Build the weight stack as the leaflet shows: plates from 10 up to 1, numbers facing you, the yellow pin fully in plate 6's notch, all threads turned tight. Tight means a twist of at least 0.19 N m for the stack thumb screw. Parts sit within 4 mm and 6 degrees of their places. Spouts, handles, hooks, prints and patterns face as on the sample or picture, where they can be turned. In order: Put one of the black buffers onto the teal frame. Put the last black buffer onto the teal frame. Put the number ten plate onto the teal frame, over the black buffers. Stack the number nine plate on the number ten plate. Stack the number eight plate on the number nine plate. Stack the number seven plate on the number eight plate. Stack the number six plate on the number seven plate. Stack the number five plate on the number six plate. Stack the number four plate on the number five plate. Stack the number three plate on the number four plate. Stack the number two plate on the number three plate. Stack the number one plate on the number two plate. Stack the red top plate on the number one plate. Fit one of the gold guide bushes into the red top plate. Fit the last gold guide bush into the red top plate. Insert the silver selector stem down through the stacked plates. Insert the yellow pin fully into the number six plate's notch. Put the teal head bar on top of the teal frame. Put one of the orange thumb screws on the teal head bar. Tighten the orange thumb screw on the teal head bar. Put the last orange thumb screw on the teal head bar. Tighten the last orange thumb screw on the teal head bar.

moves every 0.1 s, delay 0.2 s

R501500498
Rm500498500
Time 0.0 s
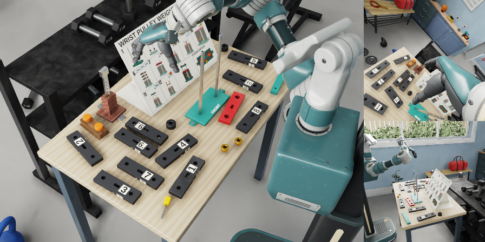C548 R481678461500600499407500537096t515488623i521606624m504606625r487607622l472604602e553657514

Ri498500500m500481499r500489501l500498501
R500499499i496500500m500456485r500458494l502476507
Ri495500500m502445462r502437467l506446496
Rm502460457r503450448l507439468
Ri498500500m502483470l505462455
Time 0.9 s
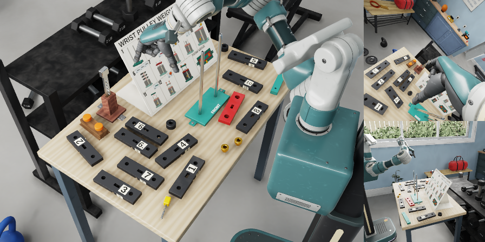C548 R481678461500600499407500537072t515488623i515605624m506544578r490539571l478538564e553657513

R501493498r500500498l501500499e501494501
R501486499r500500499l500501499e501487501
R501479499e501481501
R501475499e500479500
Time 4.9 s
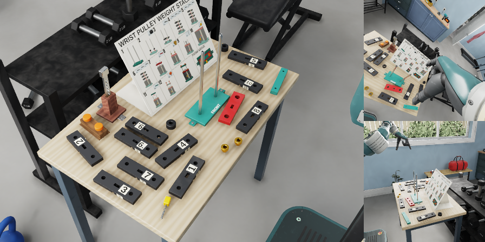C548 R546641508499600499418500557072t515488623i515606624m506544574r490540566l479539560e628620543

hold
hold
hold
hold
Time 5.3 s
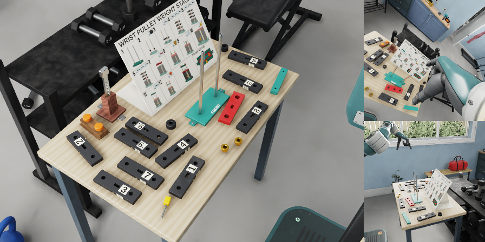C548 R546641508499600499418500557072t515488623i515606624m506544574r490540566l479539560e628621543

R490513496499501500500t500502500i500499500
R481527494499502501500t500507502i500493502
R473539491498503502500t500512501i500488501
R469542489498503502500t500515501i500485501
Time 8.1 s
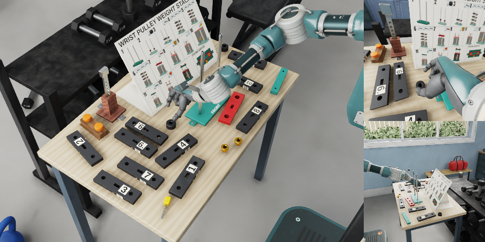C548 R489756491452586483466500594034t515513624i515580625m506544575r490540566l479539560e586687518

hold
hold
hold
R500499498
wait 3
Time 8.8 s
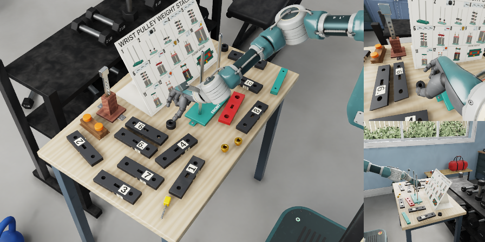C548 R489755491452586483466500594034t515513624i515580625m506544575r490540566l479539560e586687518

R500510498
R500520498
R501526498
R501524498
R501520499e498509491
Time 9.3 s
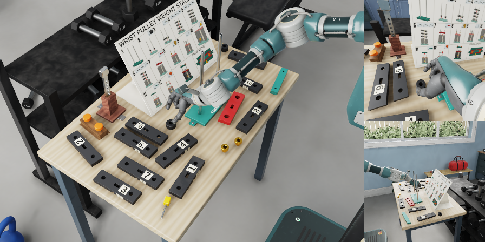C548 R489761491453586483466500594034t515513624i515580625m506544575r490540566l479539560e586691515

R500516499e497506492
R500513499e497506492
R501513498
R501507499
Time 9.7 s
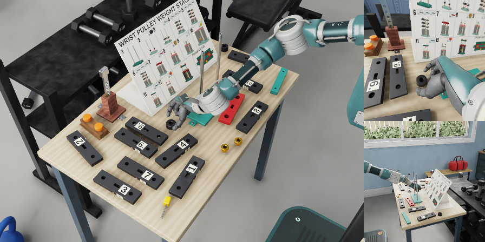C548 R489769490452586483466500594034t515513624i515580625m506544575r490540566l479539560e586694512

hold
hold
Rt499500500
Rt499504500i499497500
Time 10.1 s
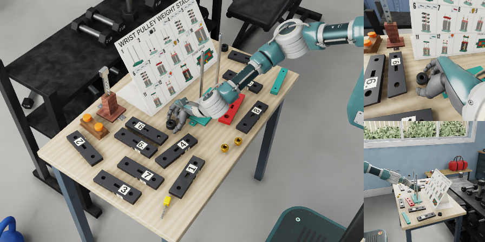C548 R489772490452586483466500594034t516513624i515580625m506544575r490540566l479539560e586695511

Rt499506500i499495500
Rt499505500i500495500
Rt499505500i500495500
Rt499504500i500495500
Rt499504500i500496500
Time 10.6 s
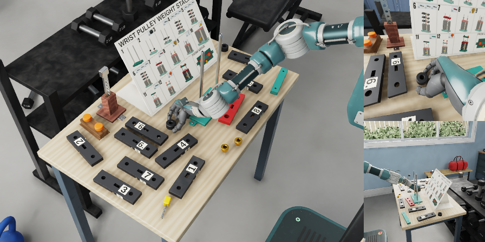C548 R489772490452586483466500594027t516517625i515575625m506544575r490540566l479539560e586695511

Rt499505500i500496500
Rt499505500i500496500
Rt499505500i500496500
R500501499t499506499i500495500
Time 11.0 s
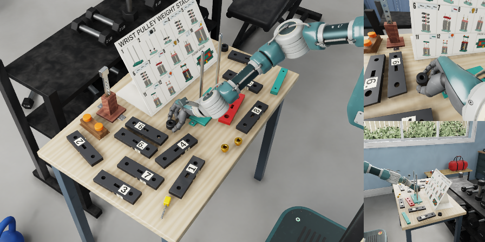C548 R489772490452586483466500594021t516521625i515571625m506544575r490540566l479539560e586695511

Rt499502499i500499500
Rt499508498i501494498m500500499r500500499l500500499
Rt500514497i502488497m500500497r500500497l501500497
Rt500519496i502483496
Ri502484496m500500497r500500497l501501497
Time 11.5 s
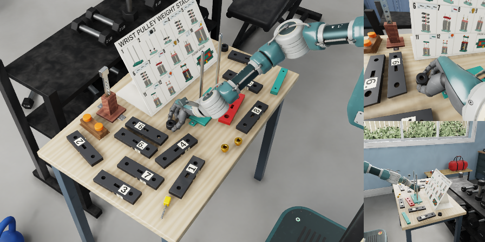C548 R489772490452586483466500594018t516523624i516568625m506544574r490540565l479539559e586695511

Rm500500497r500500497l501500497
Ri502484495m500500497r500500497l500500498
Rm500500497r500500497l500500498
hold
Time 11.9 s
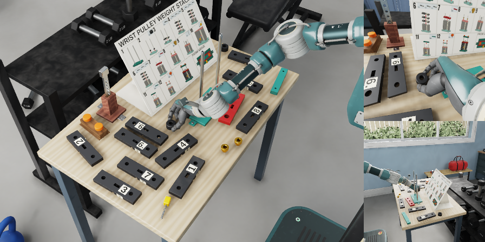C548 R489772490452586483466500594017t516524624i516568625m506544570r490540562l479539555e586695511

R500499499m500500497r500501497l500501498
R500490499
R500479499t500515496i501487496m500500497l500501498
R500467499t501510498i501492498m500500497r499501498e499483513
R500460498t501508499i501493499m500501498l500501499e498479514
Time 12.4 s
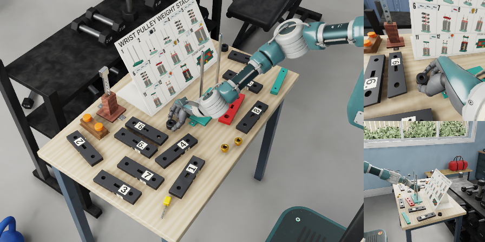C548 R489769490452586483466500594017t515524624i515568625m506544566r491541558l479540553e586694513

R496454494500498500500r499501499e496476512
R492450491500496500500r500502500e494474509
R489447489500495500500i501492498e493473507
R489446488500494500500r500501500e493472506
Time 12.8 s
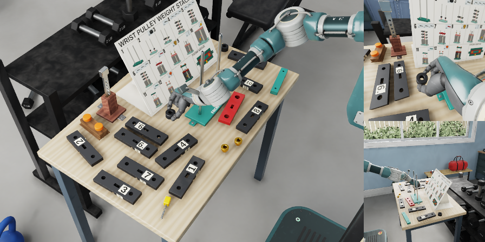C548 R488752489453586482465500594018t516523625i515569626m506545563r490542556l478541551e585684519

R492446491500493500500e496471508
R495445496500493500500e500470511
R501446502500493500500e504470514
R506447506500493500500e512471519
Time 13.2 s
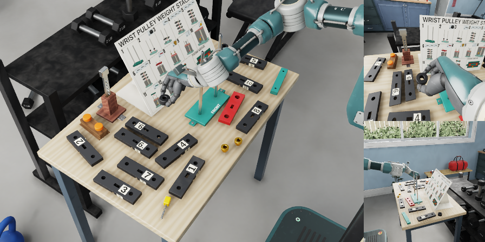C548 R484727485455586478455500590018t516523625i515569625m506545563r490543557l478541551e584671522

R513449512500492500500e519472523
R520452516500492500500e524473525
R526457520500493500500
R532462521500493500500t501510498i501491498
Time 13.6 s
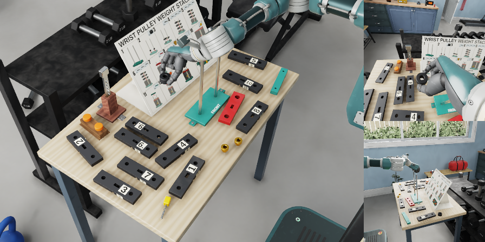C548 R488708489457586474447500585018t516523625i515569625m506545563r490543557l478541551e591659532

R537467522500493500500t501509498
R541474521500494499500t501511498i501490498e545486525
R541483517500495499500t501512497i501488497m500500499e542490520
R536492512500495500500t501514497i502486497r500500499e539495516
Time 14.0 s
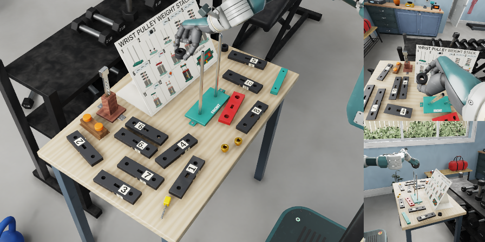C548 R502693499460586469439499579018t516523625i515569625m506545563r490543557l478541551e608652543

R523506506t502516496i503485496
R510516503t501513497i502486497
R502514500t500508498i501492498l500501499
Rt500507498
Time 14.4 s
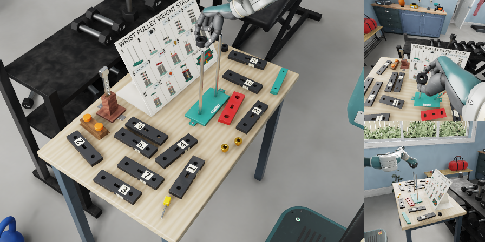C548 R515691504461586467435499576018t516524625i515568625m506545563r490543556l478541551e619652547

Rm500500501
R501499498r500500501l501499501
Ri501493499
hold
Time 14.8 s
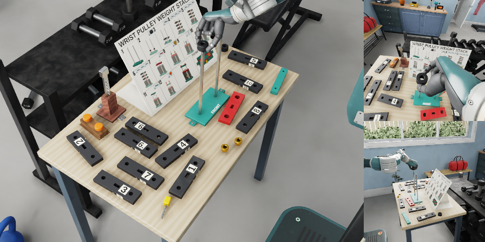C548 R515694504461586467435500576019t516523624i515568625m506545563r490543556l478542550e619653548

hold
hold
R500504498
R500507498500500499500
